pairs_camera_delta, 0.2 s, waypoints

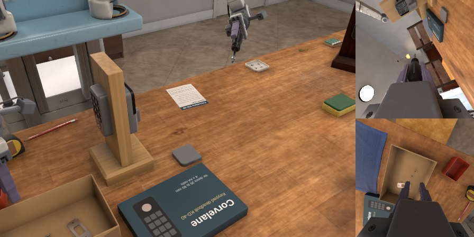R -318 137 619, 1 80 60, -72 -41 56, 24. L 179 -238 1006, -22 58 -79, 36 80 49, 29. Camera 649, -1 -80 -60

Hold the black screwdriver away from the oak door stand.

done
